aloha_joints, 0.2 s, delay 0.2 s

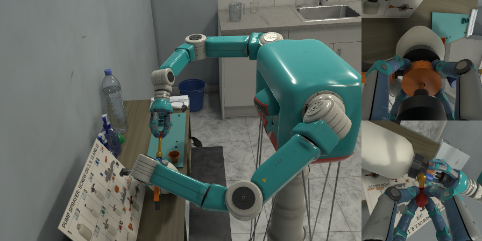R joints 81 40 -74 89 105 -43 -4, 513 21 281, 12 71 -69, 44 59 68, 13, tips 0 -14 124, 13 0 124, 0 13 124, -14 0 124. L joints 52 36 -35 72 -83 81 -21, 532 138 196, -7 -71 -70, 64 -57 51, 44, tips 0 28 122, 29 0 122, 0 -29 122, -29 0 122. Torso joints 571. Base. Camera 431 1061 981, 0 -85 -53, -100 5 -8
[0.903, 0.635, -0.616, 1.262, -1.443, 1.408, -0.364, 0.35, 0.000, 0.028, 0.122, 0.029, 0.000, 0.122, 0.000, -0.029, 0.122, -0.029, 0.000, 0.122, 1.422, 0.695, -1.293, 1.553, 1.836, -0.749, -0.064, 0.10, 0.000, -0.014, 0.124, 0.013, 0.000, 0.124, 0.000, 0.013, 0.124, -0.014, 0.000, 0.124, 0.571, 0.000, 0.000, 0.000]

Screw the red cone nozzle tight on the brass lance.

[0.904, 0.638, -0.610, 1.268, -1.436, 1.409, -0.360, 0.23, 0.000, -0.002, 0.104, -0.013, -0.002, 0.095, 0.004, 0.013, 0.095, 0.011, -0.002, 0.095, 1.496, 0.711, -1.396, 1.551, 1.939, -0.685, 0.744, 0.00, 0.000, 0.005, 0.113, -0.012, 0.000, 0.107, 0.000, -0.013, 0.108, 0.012, 0.000, 0.107, 0.569, 0.000, 0.000, 0.000]
